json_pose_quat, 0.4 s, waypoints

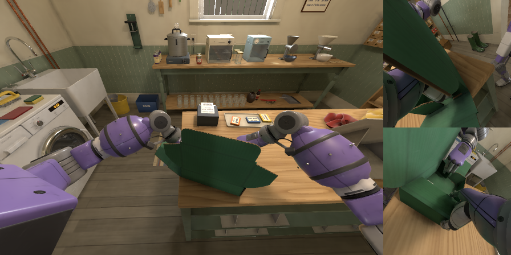R 491 -63 933, 0 -10 -99, -4 99 -10, 37, tips 15 32 125, 28 123 115, 6 44 74, -10 69 122. L 401 140 915, 0 0 -100, -4 100 0, 0, tips 13 -37 124, 17 -48 124, 6 -45 63, -10 -43 56. Base. Head 20 42. Camera 136 29 1379, 69 26 -67, 35 -94 0
{"right": {"position": [0.491, -0.063, 0.933], "rotation": [0.002, -0.018, 0.998, -0.052], "gripper": 0.037, "thumb": [0.015, 0.032, 0.125], "index": [0.028, 0.123, 0.115], "middle": [0.006, 0.044, 0.074], "ring": [-0.010, 0.069, 0.122]}, "left": {"position": [0.401, 0.140, 0.915], "rotation": [0.002, -0.022, 1.000, 0.000], "gripper": 0.000, "thumb": [0.013, -0.037, 0.124], "index": [0.017, -0.048, 0.124], "middle": [0.006, -0.045, 0.063], "ring": [-0.010, -0.043, 0.056]}, "base": [0.000, 0.000, 0.000], "head": [0.355, 0.738]}

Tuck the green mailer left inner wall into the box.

{"right": {"position": [0.492, -0.062, 0.930], "rotation": [0.000, -0.018, 0.999, -0.051], "gripper": 0.022, "thumb": [0.015, 0.042, 0.123], "index": [0.028, 0.119, 0.118], "middle": [0.006, 0.043, 0.075], "ring": [-0.013, 0.066, 0.121]}, "left": {"position": [0.401, 0.141, 0.907], "rotation": [0.000, -0.023, 1.000, 0.001], "gripper": 0.001, "thumb": [0.016, -0.059, 0.116], "index": [0.021, -0.031, 0.116]}, "head": [0.357, 0.737]}
